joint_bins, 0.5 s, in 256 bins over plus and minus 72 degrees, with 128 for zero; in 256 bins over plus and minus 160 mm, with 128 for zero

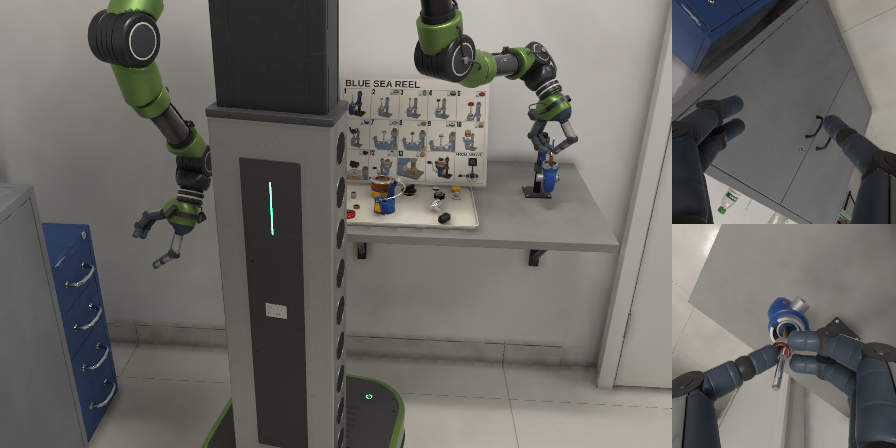R joints 32 11 74 -47 -88 -84, 401 -535 921, -7 -10 -99, 57 81 -12, 6, tips 0 -12 129, 12 12 130, -12 11 131. L joints -16 -46 81 5 -67 85, -82 341 784, -23 66 -72, -54 -70 -47, 72, tips 0 45 145, 12 -44 146, -12 -44 146. Torso joints 824. Base. Camera -1352 -449 1567, 86 23 -45, 26 -97 0

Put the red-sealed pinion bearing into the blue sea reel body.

128 128 129 128 127 127 27 128 123 129 128 134 129 128 132 128 128 128 128 128 128 128 147 128 128 128 128 128 128 128 128 128 128 128 128 128
